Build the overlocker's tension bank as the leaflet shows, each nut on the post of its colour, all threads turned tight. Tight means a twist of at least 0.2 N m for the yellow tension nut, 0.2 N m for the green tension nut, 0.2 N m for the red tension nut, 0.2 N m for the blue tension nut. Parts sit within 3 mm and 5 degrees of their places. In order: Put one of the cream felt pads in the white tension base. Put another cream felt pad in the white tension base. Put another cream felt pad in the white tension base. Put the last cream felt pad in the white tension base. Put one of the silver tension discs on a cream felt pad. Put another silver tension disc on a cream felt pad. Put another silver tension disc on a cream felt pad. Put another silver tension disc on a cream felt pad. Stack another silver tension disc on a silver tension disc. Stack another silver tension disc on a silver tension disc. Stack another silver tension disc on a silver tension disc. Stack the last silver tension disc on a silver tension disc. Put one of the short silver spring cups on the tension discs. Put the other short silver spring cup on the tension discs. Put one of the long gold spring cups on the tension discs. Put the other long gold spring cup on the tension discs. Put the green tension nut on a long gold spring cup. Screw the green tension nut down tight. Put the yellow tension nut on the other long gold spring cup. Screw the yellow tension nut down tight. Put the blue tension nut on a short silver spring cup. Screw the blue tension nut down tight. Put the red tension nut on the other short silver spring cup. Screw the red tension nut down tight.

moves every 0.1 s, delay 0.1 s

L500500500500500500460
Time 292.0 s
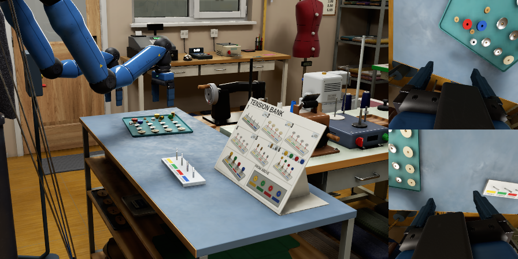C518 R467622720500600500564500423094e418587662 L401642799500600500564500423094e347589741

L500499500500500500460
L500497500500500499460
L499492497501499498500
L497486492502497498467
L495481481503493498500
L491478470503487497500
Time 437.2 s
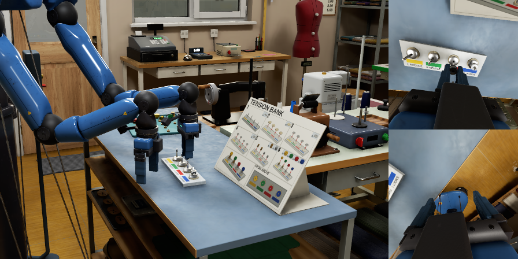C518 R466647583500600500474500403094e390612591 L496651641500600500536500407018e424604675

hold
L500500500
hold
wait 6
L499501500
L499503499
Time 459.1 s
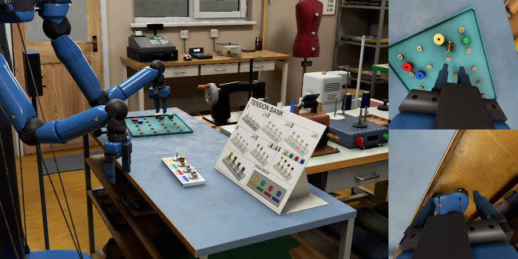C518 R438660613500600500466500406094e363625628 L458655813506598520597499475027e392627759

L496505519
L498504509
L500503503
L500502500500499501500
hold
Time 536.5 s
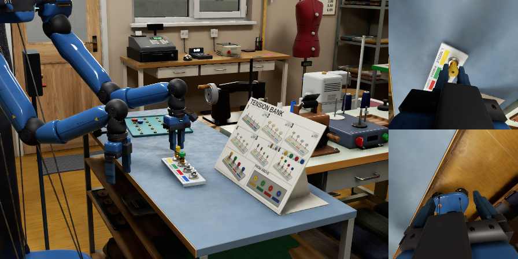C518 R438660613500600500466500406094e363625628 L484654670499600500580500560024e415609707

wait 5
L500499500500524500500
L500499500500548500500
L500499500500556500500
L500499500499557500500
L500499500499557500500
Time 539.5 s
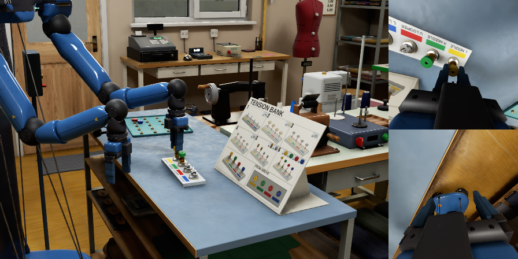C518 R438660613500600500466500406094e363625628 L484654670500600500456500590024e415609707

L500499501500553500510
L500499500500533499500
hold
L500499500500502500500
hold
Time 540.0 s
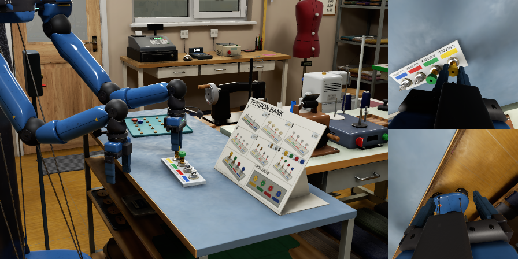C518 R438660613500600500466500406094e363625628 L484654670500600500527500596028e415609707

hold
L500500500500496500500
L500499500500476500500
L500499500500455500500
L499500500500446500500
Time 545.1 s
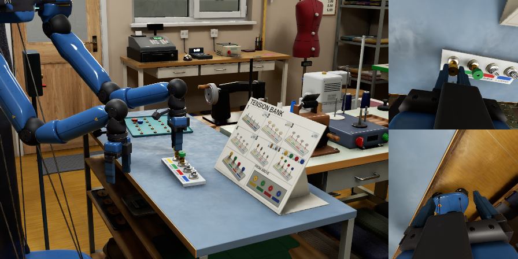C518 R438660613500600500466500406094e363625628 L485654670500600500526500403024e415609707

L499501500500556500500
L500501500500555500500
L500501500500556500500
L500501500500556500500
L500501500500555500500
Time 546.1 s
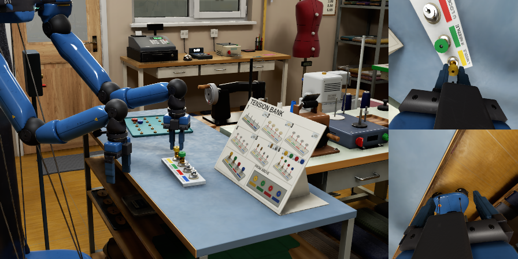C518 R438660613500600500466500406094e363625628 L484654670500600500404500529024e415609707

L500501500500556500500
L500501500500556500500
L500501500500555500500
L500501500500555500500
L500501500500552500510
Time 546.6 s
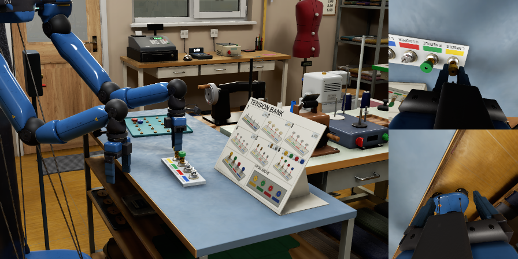C518 R438660613500600500466500406094e363625628 L484654670500600500478500598024e415609707

L500501500500533500500
hold
hold
hold
hold
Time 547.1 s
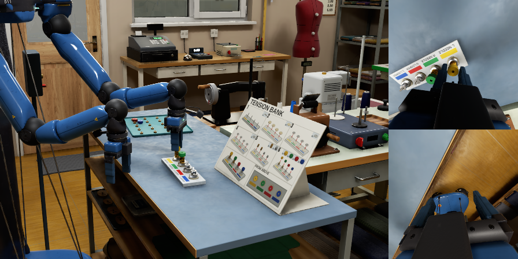C518 R438660613500600500466500406094e363625628 L484654670500600500528500596035e415609707

L500499500500496500500
L499499500500476500500
L499500500500455500500
L500500500500446500500
L500500501500444500500
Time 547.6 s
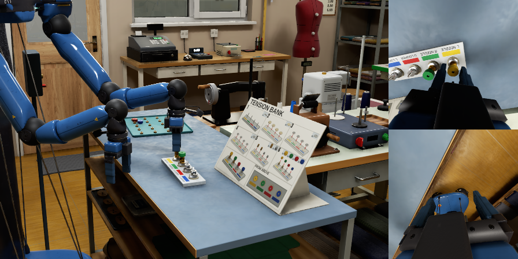C518 R438660613500600500466500406094e363625628 L484654670500600500492500600034e415609707

L500499501500444500500
L500500500500444500500
L500500500500443500500
L500499500500444500500
L500499500500444500500
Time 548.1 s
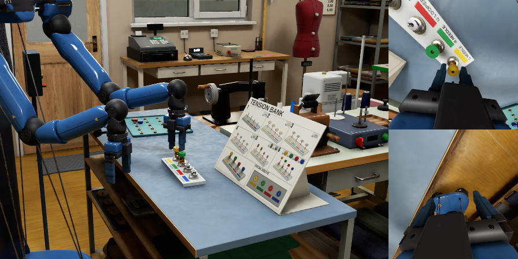C518 R438660613500600500466500406094e363625628 L485654670500600500409500541034e415609707

L500500500500444500500
L499500500500444500500
L499500500500444500500
L500500500500443500500
L500499500500443500500
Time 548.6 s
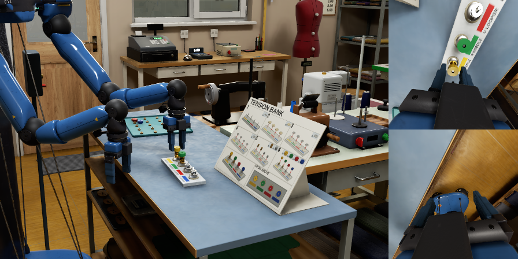C518 R438660613500600500466500406094e363625628 L484654670500600500420500440034e415609707

L500499500500444500500
L500500500500444500500
L500500500500444500500
L499499500500444500500
L499499500500444500500
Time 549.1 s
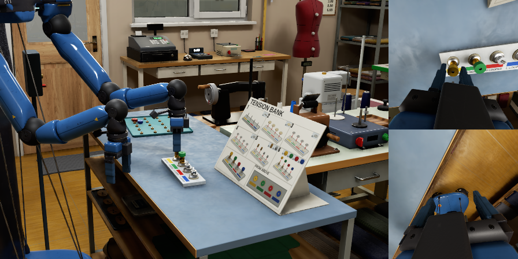C518 R438660613500600500466500406094e363625628 L485654670500600500515500401034e415609707

L500500500500444500500
L500500500499444500500
L500500501499448500478
L500500501500467500500
hold
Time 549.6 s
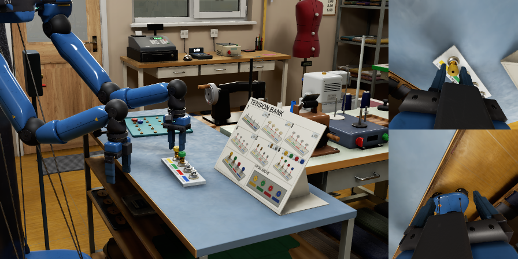C518 R438660613500600500466500406094e363625628 L484654670500600500593500463034e415609707

hold
L499499500500500500500
hold
L499499500500504500500
L499499500500521500500
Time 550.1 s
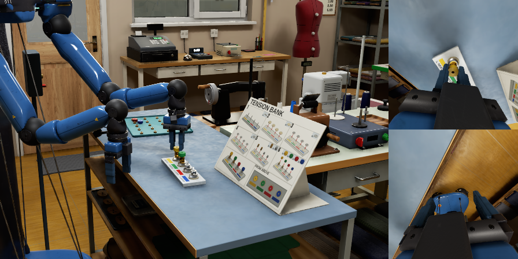C518 R438661613500600500466500406094e363625628 L485654670500600500596500473024e415609707

L499499500500540500500
L499499500500549500500
L499499500500550500500
L499499500500550500500
L499499500500551500500
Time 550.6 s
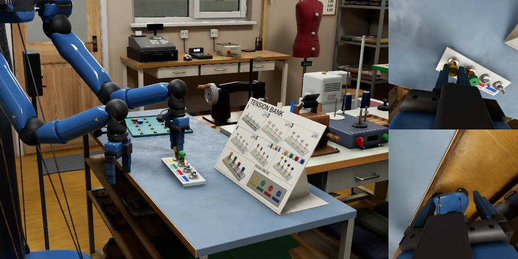C518 R438661613500600500466500406094e363625628 L485654670500600500557500418024e415609707

L499499500500551500500
L499499500500550500500
L499499500500550500500
L499499500500550500500
L499499501500550500500
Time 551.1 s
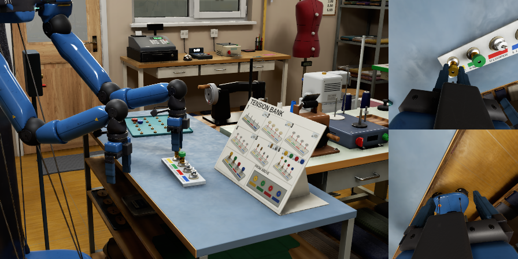C518 R438661613500600500466500406094e363625628 L485654670500600500464500407024e415609707

L499499501500550500500
L499499501500550500500
L499499501500547500500
L499499501500529500500
L499499501500510500500
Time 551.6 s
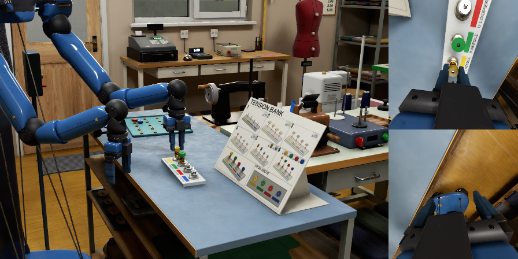C518 R438661613500600500466500406094e363625628 L485655670500600500404500473024e415609707

hold
hold
L499499501500507500500
L500499501500515500500
L500499501500517500500
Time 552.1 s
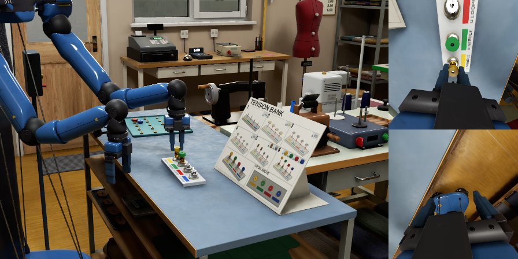C518 R438661613500600500466500406094e363625628 L485655670500600500401500486024e415609707

L500499501500517500500
L500499501500518500500
L500499501500518500500
L500499501500517500500
L500499501500517500500
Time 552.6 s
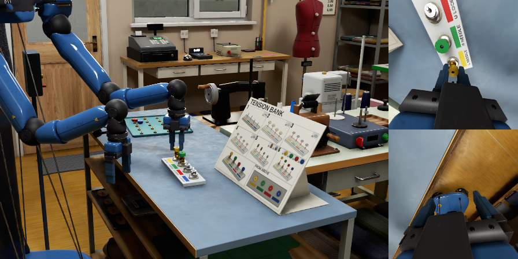C518 R438660613500600500466500406094e363625628 L484655670500600500402500519024e415609707

L500499501500518500500
L500499501500518500500
L500499501500518500500
L500499501500518500500
L500499501500512500500
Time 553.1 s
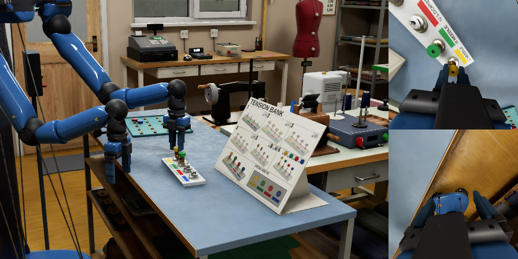C518 R438660613500600500466500406094e363625628 L484655670500600500413500549024e415609707

hold
hold
L500499501500501500513
hold
hold
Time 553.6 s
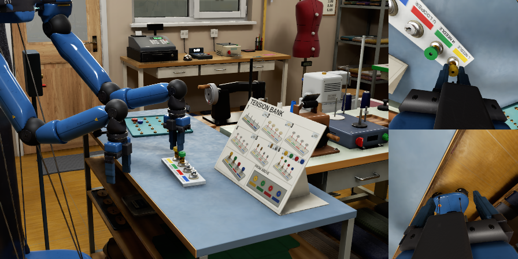C518 R438660613500600500466500406094e363625628 L484655670500600500418500557024e415609707

hold
hold
L500498499499500497500
L501495499498500495500
L500490501497500495500
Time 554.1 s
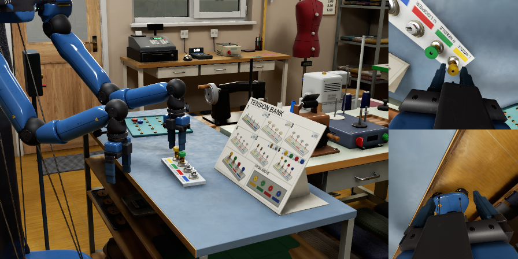C518 R438661613500600500466500406094e363625628 L485654670503600499418503558037e414610707

L499485506497500495500
L495487521498500496500
L491491535499499496500
L487497548498495496500
L484501556498491496500
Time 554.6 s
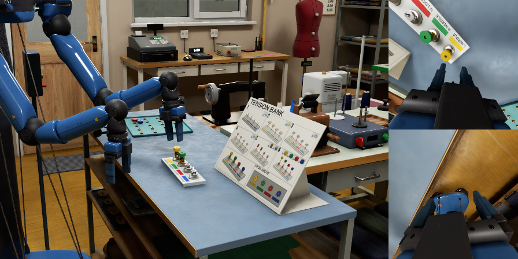C518 R438661613500600500466500406094e363625628 L482648681512599495418513556037e408617713

L483503560498486496500
L483503561498482497500
L483503561498477497500
L483503562497473498500
L483504562497471498500
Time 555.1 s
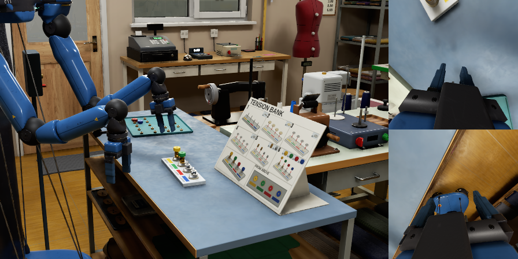C518 R438660613500600500466500406094e363625628 L472649714521598495406521525037e393629729

L482504562497470499500
L482503563497469500500
L482503563497469500500
L482504563498470500500
L482504563498470500500
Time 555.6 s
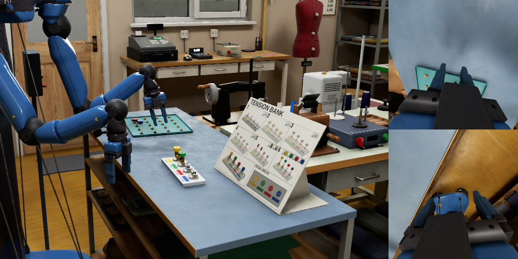C518 R438660613500600500466500406094e363625628 L462651748524597501408523469037e380634739

L482503563498470500500
L482503563498469501500
L481504563497469501500
L481504563497470501500
L481504563497470502500
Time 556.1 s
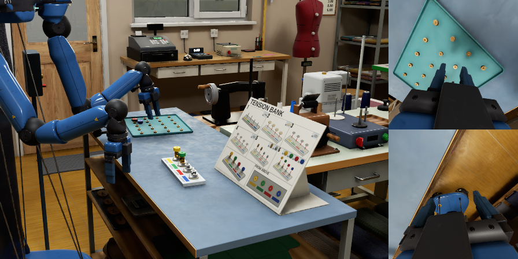C518 R438660613500600500466500406094e363625628 L452653782520598508439519423037e376634746

L481503563497471502500
L481503562498475502500
L481503562498479503500
L482503560498484504500
L482503558498488504500
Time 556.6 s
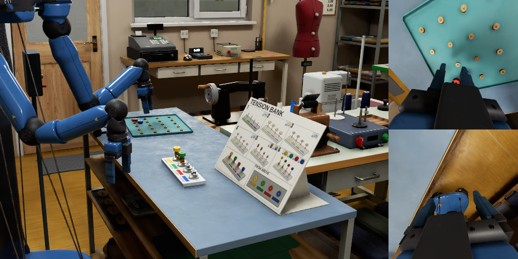C518 R438660613500600500466500406094e363625628 L441655815512599510479512403037e380631758

L484504551497493504500
L486504542497497504500
L490505530497499504500
L494505519497500504500
L497504509496500503500
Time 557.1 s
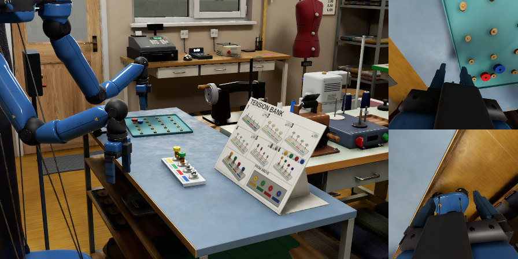C518 R438660613500600500466500406094e363625628 L433658838504600504487505401037e385624774

L498503502496500503500
hold
hold
hold
B502497501
B508489504
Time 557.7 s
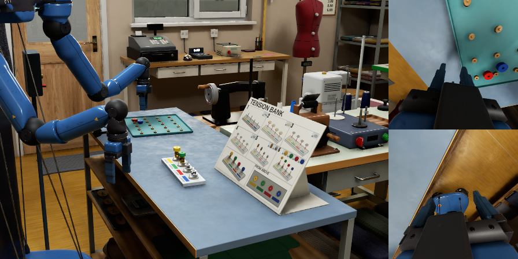C518 R438660613500600500466500406094e363625628 L432659839500600500487500401037e386622777

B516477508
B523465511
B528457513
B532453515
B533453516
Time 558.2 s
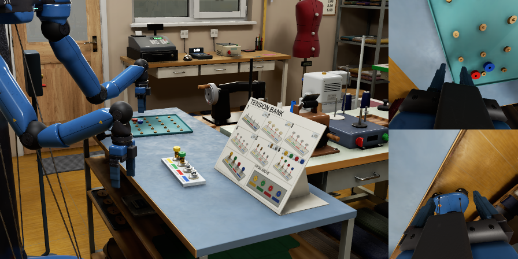C518 R445660601500600500469500405094e369625613 L432659826500600500490500400037e388622763

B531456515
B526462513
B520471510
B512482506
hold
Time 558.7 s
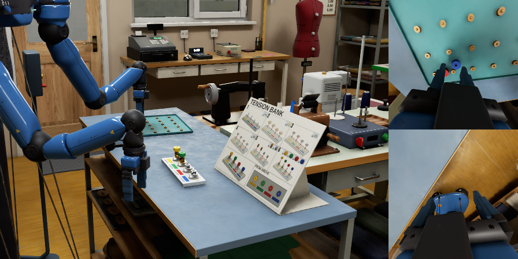C518 R457661580500600500474500404094e381625589 L432658805500600501495501400037e391622740

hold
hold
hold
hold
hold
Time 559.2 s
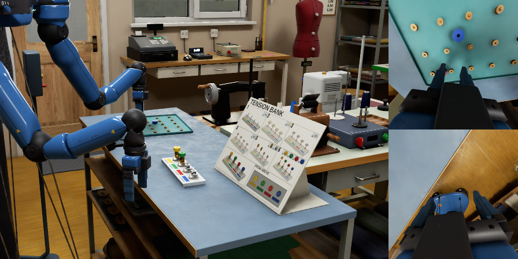C518 R457660580500600500474500403094e382625588 L432659805500600500496500400037e392622738

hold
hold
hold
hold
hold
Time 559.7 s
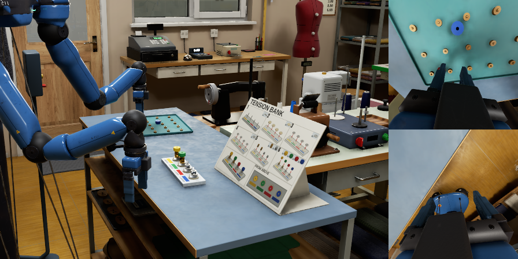C518 R457660579500600500474500403094e382625587 L432659804500600500496500400037e392622738

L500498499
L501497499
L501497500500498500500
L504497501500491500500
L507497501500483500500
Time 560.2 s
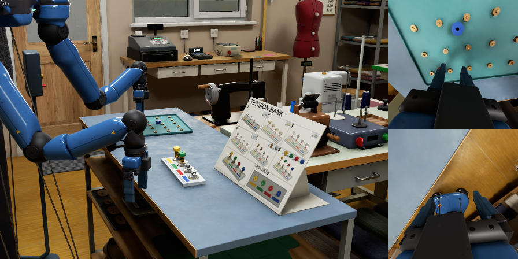C518 R457660579500600500474500403094e382625587 L432658804500600500497500400037e392622738

L511498500500473500500
L514498500500465500500
L518498500500461500500
L519499500500459500500
L520499501500458500500
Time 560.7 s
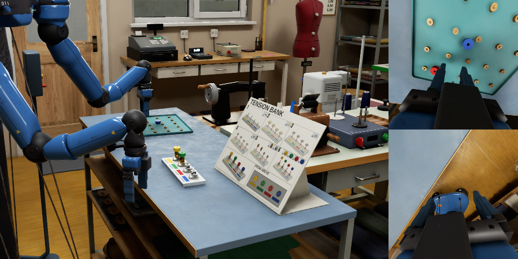C518 R457660579500600500474500403094e382625587 L439657804500600500549500413037e396619740

L521500501500458500500
L520500501500458499500
L517500500500458499500
L514500500500459500500
L511502500500462500500
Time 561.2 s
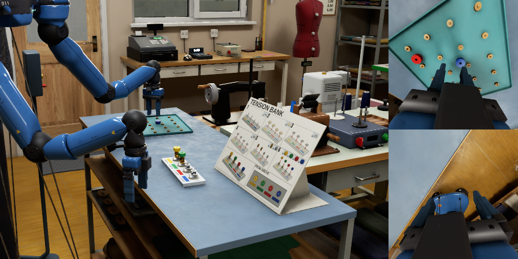C518 R457660580500600500474500403094e382625587 L450657805500600500597500475037e402615743

L508502500500470499500
L505502500500479499500
L503503500500488500500
L501502500
L500501500
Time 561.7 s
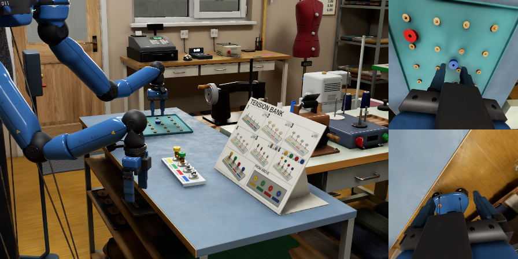C518 R457660580500600500474500403094e382625587 L454658805500600500597500524037e404613744

hold
L499500500500500500500
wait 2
L500500500
hold
L500502500
L500504500
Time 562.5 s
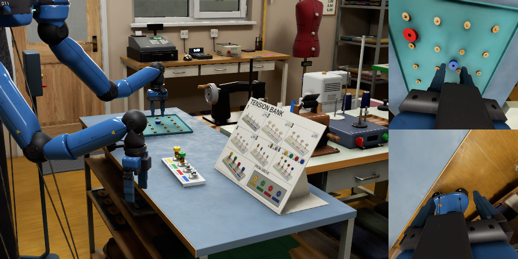C518 R457660580500600500474500403094e382625587 L454659805500600500597500525037e404613743

L500509500
L500513499
L500514499
L499511500
L500507500
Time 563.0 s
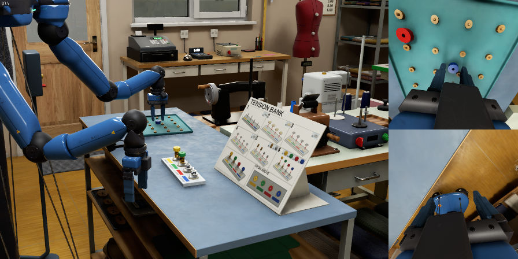C518 R457660580500600500474500403094e382625587 L454664804500600500597500524037e404614743

L500503500500500500483
hold
hold
hold
L500500500
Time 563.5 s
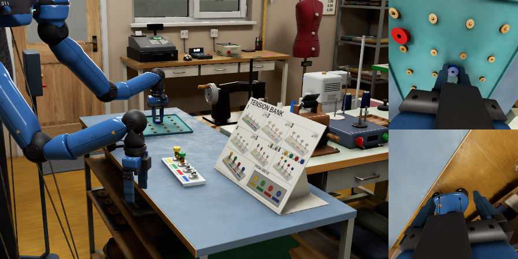C518 R457660580500600500474500403094e382625587 L454666804500600500597500524026e404614743

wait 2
L500498500
L500494500501500499500
L500487499
L500481496501500499500
L504478485502500498500
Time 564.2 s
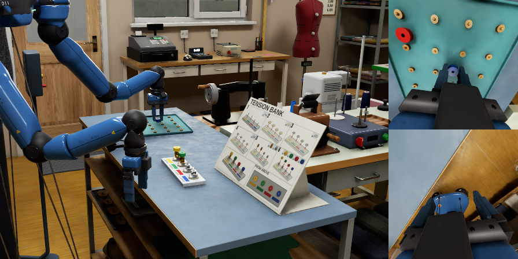C518 R457660580500600500474500403094e382625587 L454662804501600501597499524026e403614742

L508479471503500497500
L512485457503499497500
L515492448502498497500
L516496442501497496500
L516497440501495496500
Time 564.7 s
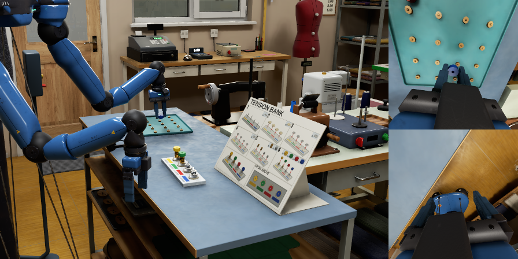C518 R457660579500600500474500403094e382625587 L460654784507600507596492526026e401622731

L516497440500494495500
L516498439499493495500
L516498439498492495500
L517497438498491495500
L517497438497492496500
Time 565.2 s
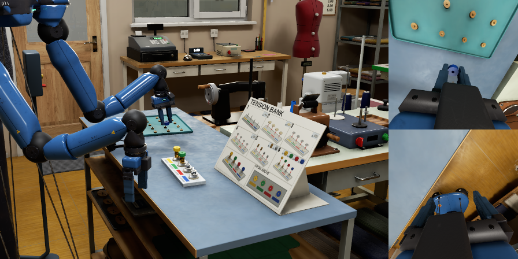C518 R457660580500600500474500403094e382625587 L470652751515599508591483539026e397629714

L516498438496492497500
L516498439495492497500
L516497439495492497500
L516496439495491498500
L516495438494491498500
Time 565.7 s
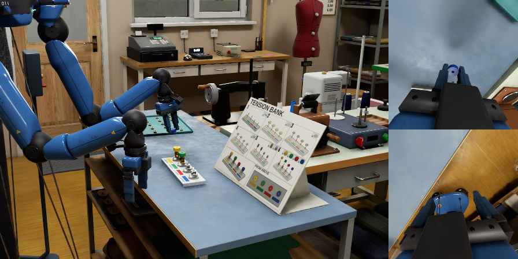C518 R457660580500600500474500403094e382625587 L479651717520598504582481554026e397631703

L516494439494492499500
L516492439495492499500
L515493439495492501500
L515495439495492503500
L515497439496492504500
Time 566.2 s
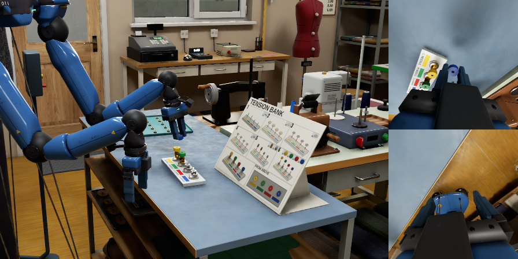C518 R457660580500600500474500403094e382625587 L488648683520598499572486568026e405628693

L514499439497493504500
L514500439497494505500
L514499440498495505500
L514499441499496504500
L513500443500498504500
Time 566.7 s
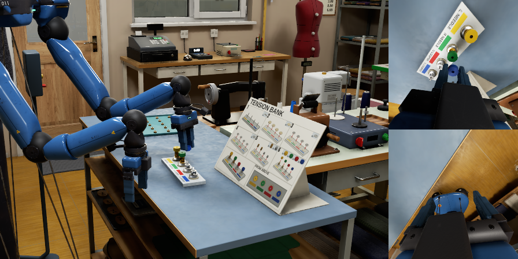C518 R457660579500600500474500403094e382625587 L496647650511599497564496577026e418618679

L512502450501499504500
L510505459501500504500
L507508472501500504500
L503509484501500503500
L501507494501500502500
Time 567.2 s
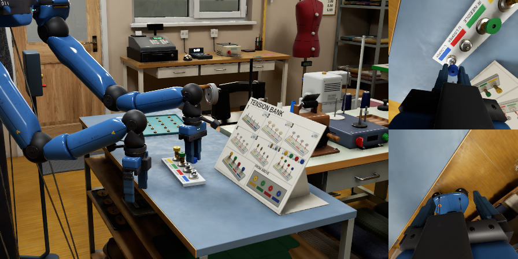C518 R457661579500600500474500403094e382625587 L501650627502600499563499578026e429603664

L500504499501500502500
L500501501
hold
hold
hold
hold
